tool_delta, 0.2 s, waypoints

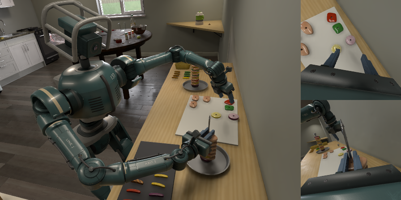R 206 542 637, 72 1 69, 69 0 -72, 14. L 362 533 889, 40 90 19, 44 0 -90, 66. Base. Camera 704, -4 50 87, 100 9 0

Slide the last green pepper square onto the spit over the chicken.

R484501500500498501501 L515484536508502484500 B500500500
